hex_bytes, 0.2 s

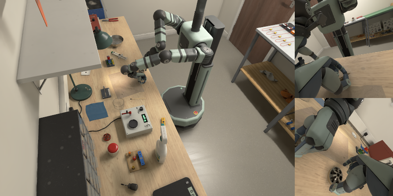R -30 1085 1149, 0 100 0, -100 0 7, 41, tips 13 3 105, 13 76 105, 5 37 63, -8 34 56. L -4 1107 1017, 35 89 -30, -66 0 -75, 0, tips 14 -32 91, 16 -44 92, 5 -38 53, -9 -36 47. Base. Camera 1115, 2 79 62, 100 -2 0

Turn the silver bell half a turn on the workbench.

7FF7FE8828008008007F08008008008008008008008008008008008007FE7FC7FD800800800FE6800800800800800800800800800800800800800800800
